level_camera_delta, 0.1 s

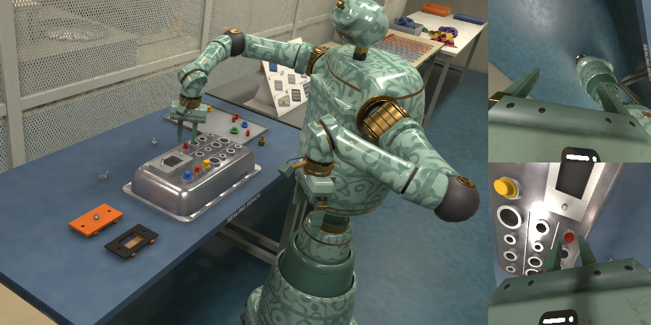R -83 709 1391, 0 100 0, -100 0 -1, 32. L 239 628 928, 0 100 0, -22 0 98, 110. Base. Camera 839, 7 48 87, 99 -15 0

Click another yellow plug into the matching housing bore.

R499483533500500500505 L501500500 B500500500
